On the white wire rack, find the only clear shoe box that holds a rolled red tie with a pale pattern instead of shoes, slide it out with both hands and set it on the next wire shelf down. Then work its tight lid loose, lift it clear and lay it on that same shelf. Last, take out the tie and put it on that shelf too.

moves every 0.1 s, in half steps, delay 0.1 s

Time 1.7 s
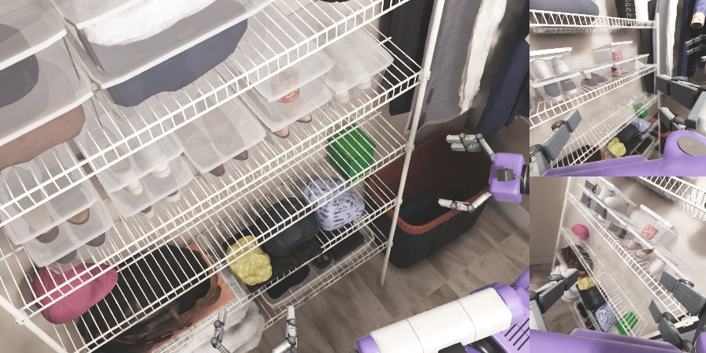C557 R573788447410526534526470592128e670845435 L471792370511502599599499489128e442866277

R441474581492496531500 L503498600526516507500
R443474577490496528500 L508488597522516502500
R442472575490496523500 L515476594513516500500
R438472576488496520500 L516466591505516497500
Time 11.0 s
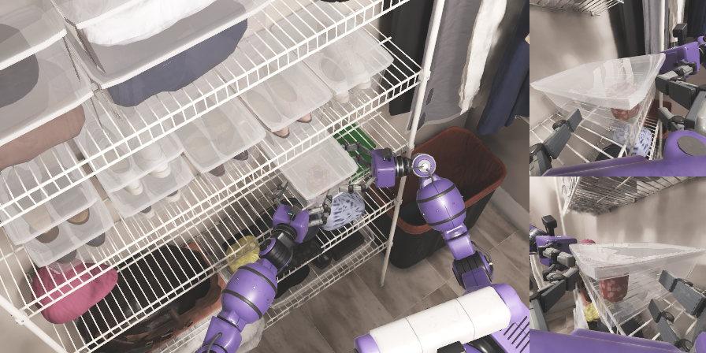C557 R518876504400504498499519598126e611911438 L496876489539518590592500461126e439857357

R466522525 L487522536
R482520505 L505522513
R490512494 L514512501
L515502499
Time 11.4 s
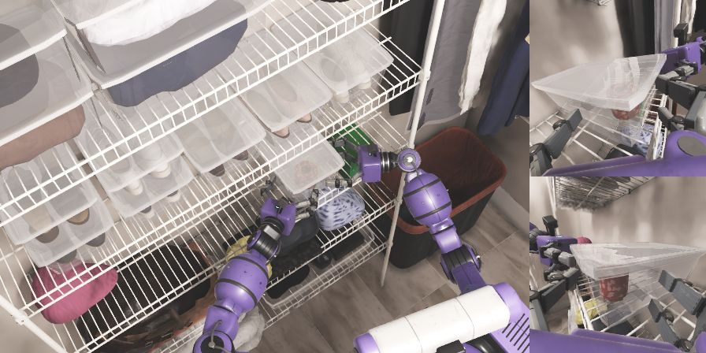C557 R513881510400504499499519598126e608910439 L491881495539518591592500461126e441856360

hold
hold
R492502493 L520500503497506495500
R489504492500494500500 L522498504497506490500
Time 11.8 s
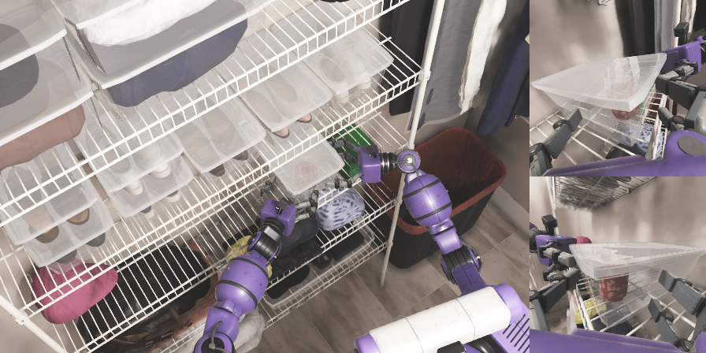C557 R513881510400504499500518598126e608910439 L491881495539518591592499461126e441856361

R489504492500492500500 L525496505496508488500
L527496504493508488500
R488506490 L530498505493508488507
R487508489 L531498504494508485500
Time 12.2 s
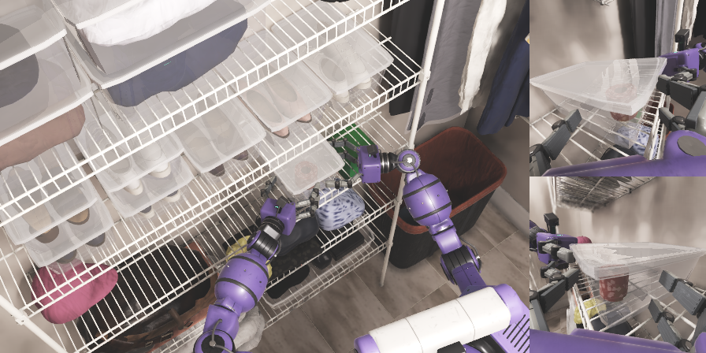C557 R513881510400504499500518598126e608910439 L492880495539518590592494461128e441854361

L533498503494510480500
R486510487497490499500 L535498502493510479500
R486512487 L538498503492510477500
R487514489497490499507 L539496502493512479500
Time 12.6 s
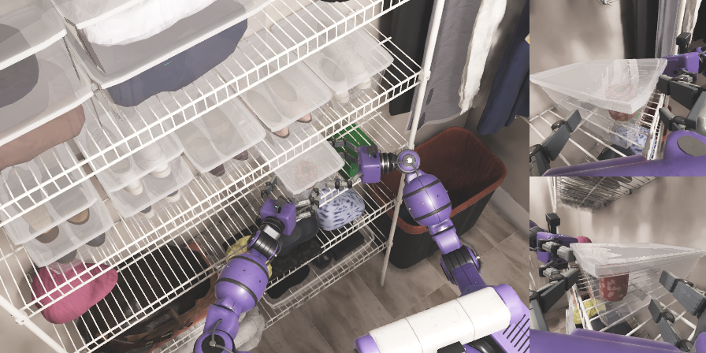C557 R513881510400503499499517599127e607910439 L492880495540517590592489462128e441854361

L539496502494512480500
hold
hold
R484506486495490498500
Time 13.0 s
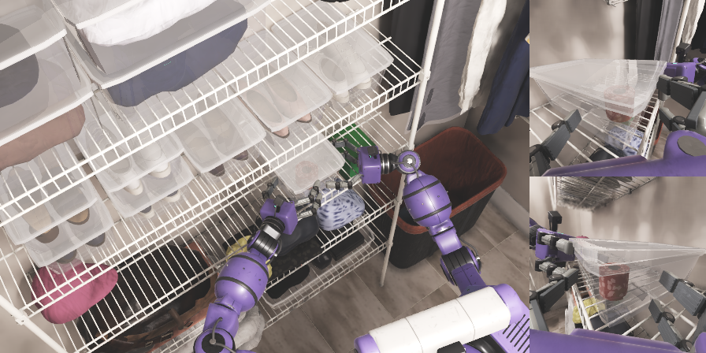C557 R513882510400503499500517599127e608910439 L493880495541517590591481462128e441852362

hold
hold
R487504489 L524502503504510507500
R488500490495492498500 L517504502507508517500
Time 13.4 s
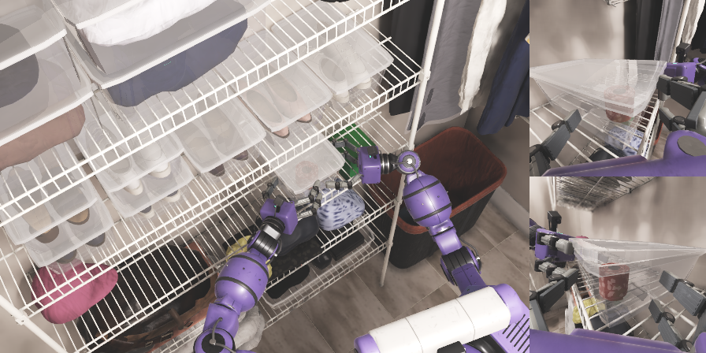C557 R513882510400503499500517599127e608910439 L492880495541517590591484462127e441853361

R491496491 L510502502508508520500
R495494491497496499510 L503500496510506519510
R505494493 L498498488507506514500
R520496494 L491500473505508509500
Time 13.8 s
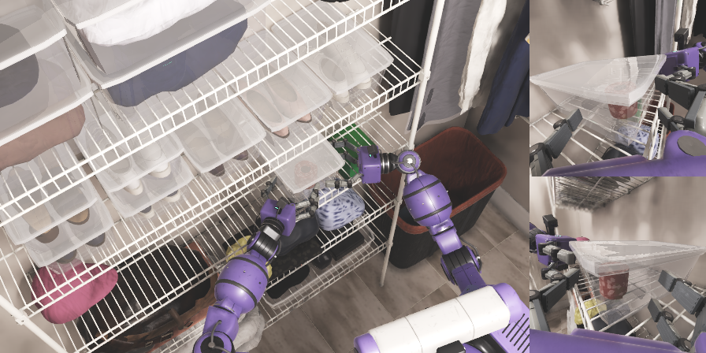C557 R514881509400503499500519598124e608910439 L491881494540518590592498460124e440855360

R546496498502498499500 L478492458506508511500
R568502500 L468496440507506517500
R584502501500500500500 L464492424510506524500
R588500499 L464490419512506527491
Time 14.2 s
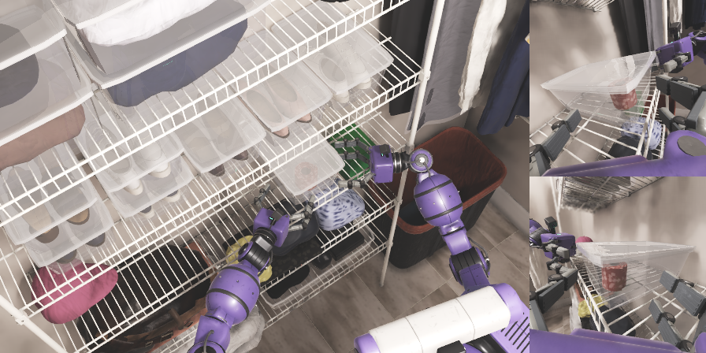C557 R527881509400504499499519598128e617910437 L485879482541518589589512456128e435848348

R566500492502504499500e535510481 L476490441516504530500
R536502488504506500500e522516477 L490492469517504532480
R516506487504506500500e517518477 L498494488515502533500
R511506487504506498500 L502494495517500532471
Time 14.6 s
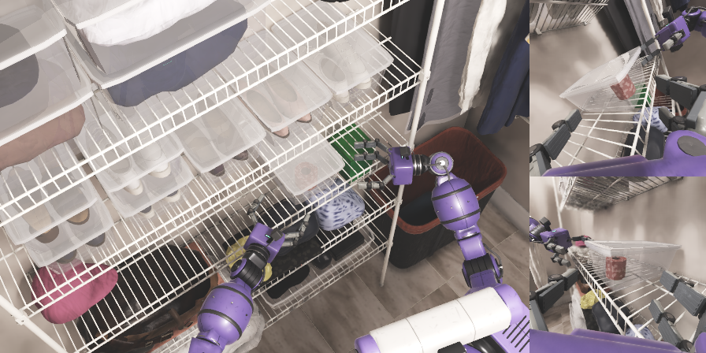C557 R537881507400504503503516599128e624913433 L481877473539517590582537457117e432850338

R511504483504506498500 L504494495516500530500
R510502481506508499500 L504492495516500530489
R510504481506508499500 L504490495517500532500
R510504484504506498500 L504494495517500532487e503542489
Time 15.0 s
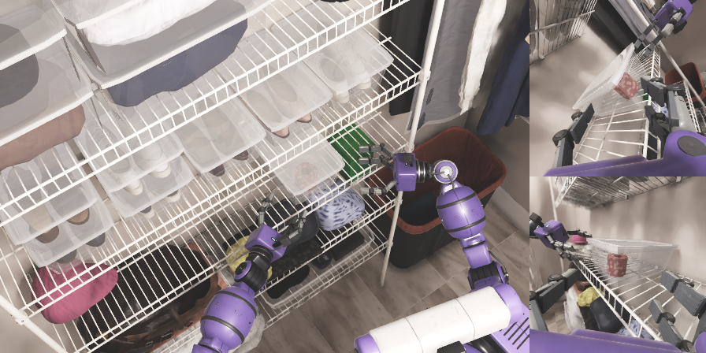C557 R539882503401505509509512599128e628917428 L482875472536515592570561463088e433857336

R510504485504506498500 L503492496519500531500
R510504484504508500500 L503494494519500531487
R510504481504508500500 L503492494517500532500e507536492
R511504483504506498500 L504490495516500530487e506534495
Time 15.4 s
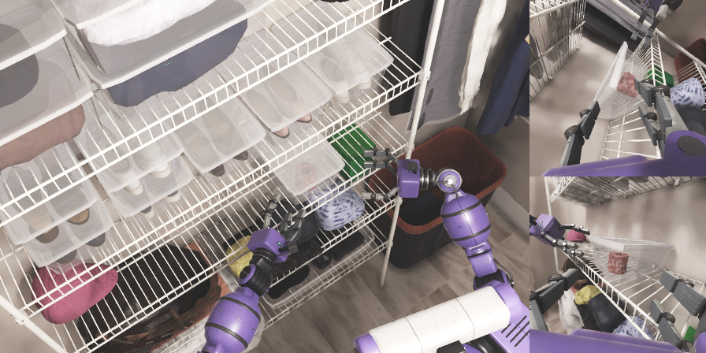C557 R542882500401506515515509598128e631919422 L483873471533511594553580472068e434866334

R511502483505506497500 L504492495516500530500e506534495
R510504485506508499500 L504496495517500532487e508534494
R510502484504508500500 L504490495517500532500
R511504483504506498500 L504490495517500532487e509528495
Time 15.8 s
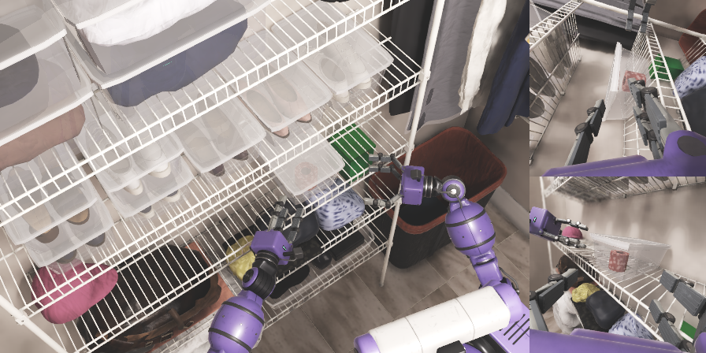C557 R544883496402506520521505598128e634922417 L484871470531507595532593483047e435872333

R511504483504506498500 L504494495517500532500e509534495
R511504483506508499500 L504494495517500532487
R510504484506508499500 L504492495517500532500e509526495
R510502484504506498500 L504492495518500529500e509526495
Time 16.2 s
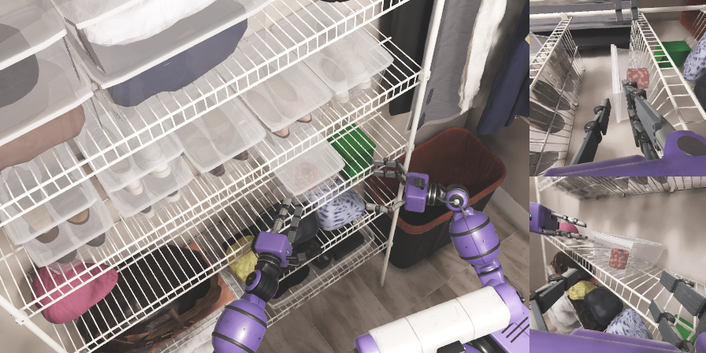C557 R547884492404507526527501596128e637924411 L485869469529502596507600496026e437878332

L503498496509500518500e505516497
R501502497 L500500500503500505500
R500498500501500502500
R500500500
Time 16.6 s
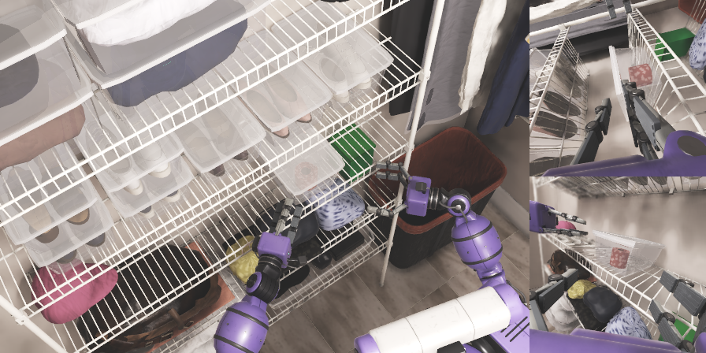C557 R547884491404507528528500596128e638925410 L485869469529500596500600500026e437880331

hold
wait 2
L499500498
R497502499
L501500497
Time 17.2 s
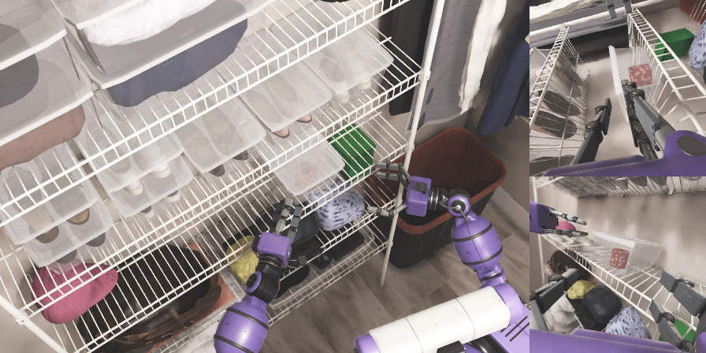C557 R547884491404507528528500596128e638925410 L485869468529500596500600500026e437880331

R499500498
hold
hold
L506500520500502500500
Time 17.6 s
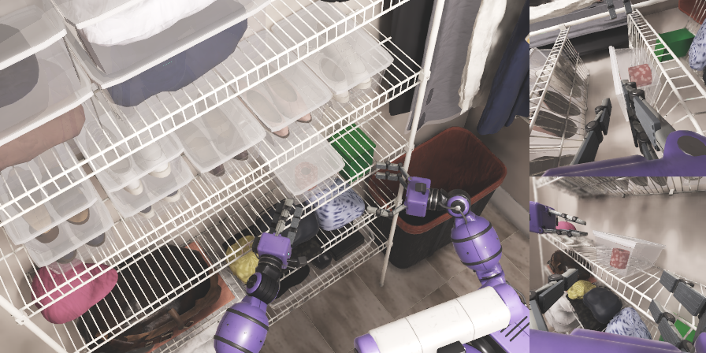C557 R547884491404507528528500596128e638925409 L485869468529500596500600500026e437880331

L513498538e511508542
L517498545e517518545
L514498540e516516539
L510498528e513512529
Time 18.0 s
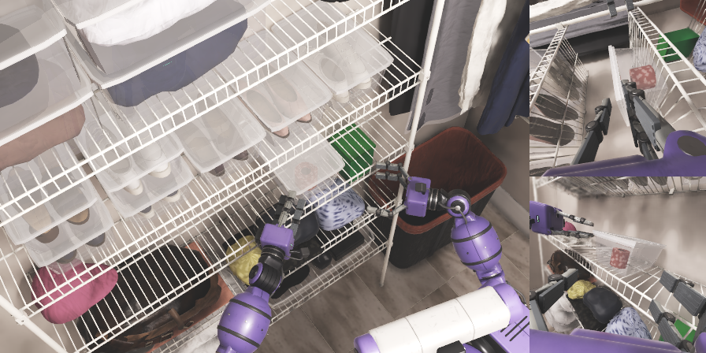C557 R547884491404507528528500596128e638925409 L488869477530500595500600500026e440882340

L508502519e510510519
L503500510e506506511
Le502502504
hold
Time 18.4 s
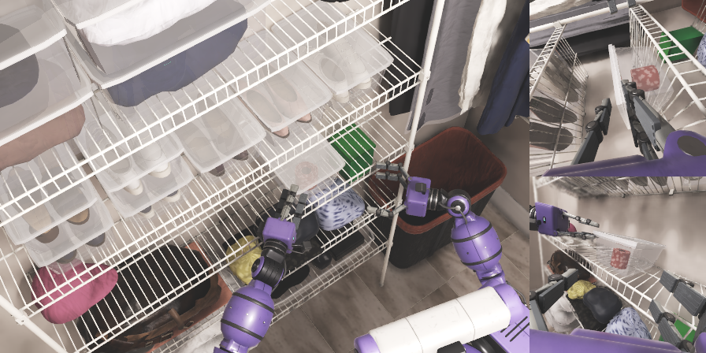C557 R547884491404507528528500596128e638925409 L489869479530500595500600500026e441883343

L500500500500500500474
hold
hold
hold
hold
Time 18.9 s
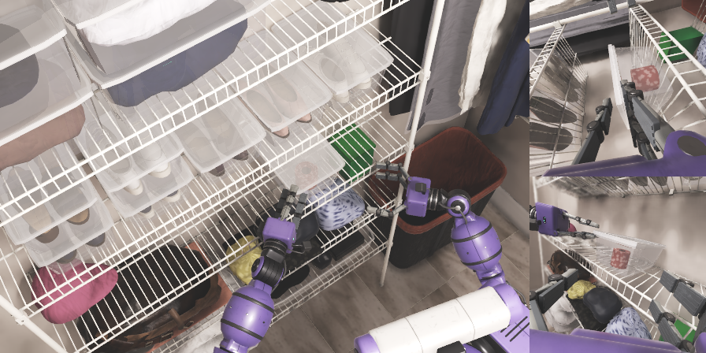C557 R547884491404507528528500596128e638925409 L489869479530500595500600500009e441883343

hold
hold
hold
L500498500
L500488500
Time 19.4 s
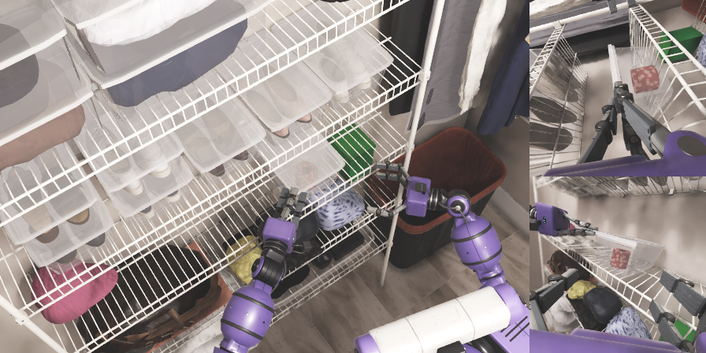C557 R547884491404507528528500596128e638925409 L489869479530500595500600500003e441883343

L500476500
L500470500
L499472498
L500482500
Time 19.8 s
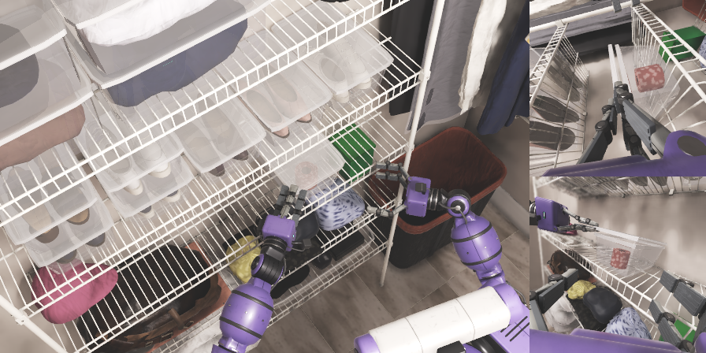C557 R547884491404507528528500596128e638925409 L489864479530500595500600500003e440880343

L500494500
L500500500502500499500
hold
L496500493
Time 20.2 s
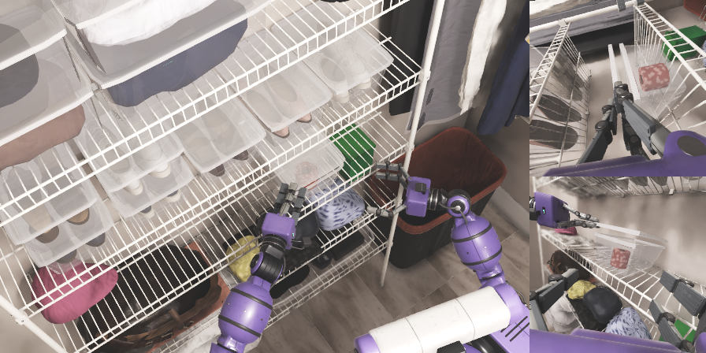C557 R547884491404507528528500596128e638925409 L489862479530500595500600500003e440880344

L471500466
R497496499498500496492 L441500436
R482474500495506487500 L427500421
R467450502491512475483e511454569 L426500419500498500500
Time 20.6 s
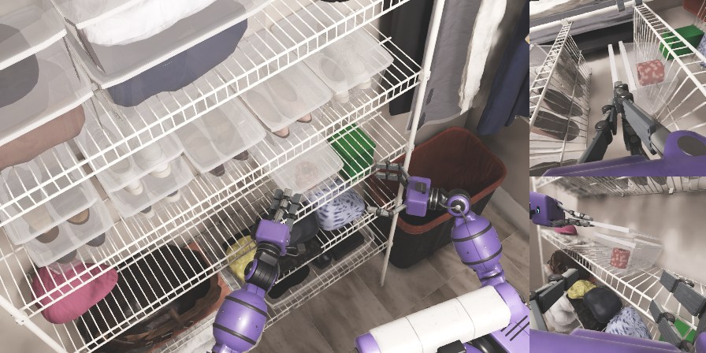C557 R546883491404509528528501596128e639923412 L481863470530500595500600500003e435873329

R460440505489514470500e503436591 L428500423
R461440507486514469480e492424601 L426502424
R461438507486514469500e478412604 L429504425
R460440505488516468490e466404604 L433514429500498500500
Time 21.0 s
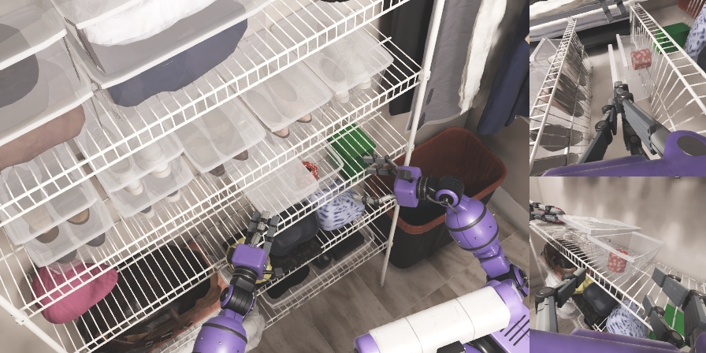C557 R538870492412532536538502592102e637907433 L465863453529500596500600500003e431857309

R460438505488516468500e455396598 L448538448
R458444506487516471497 L464570467
R451460510492522480500 L476590483
R440480511494528489500 L485602492
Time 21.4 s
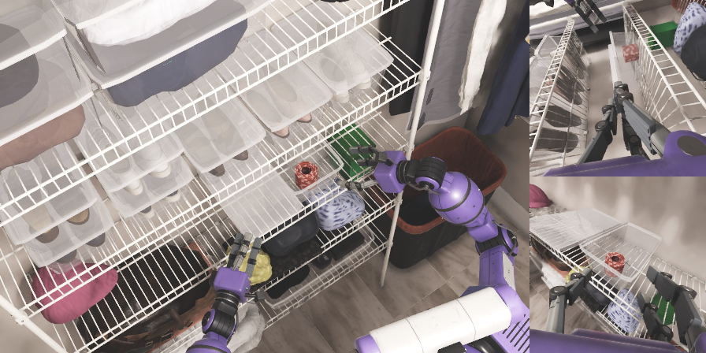C557 R527857494429555544553500585092e625886452 L455876443529500596500600500003e433857301

R431492511498532496500 L490596494
R427498511500534500500 L493582495
R429508515500532500500 L496558497
R436518520500526500500 L499532498
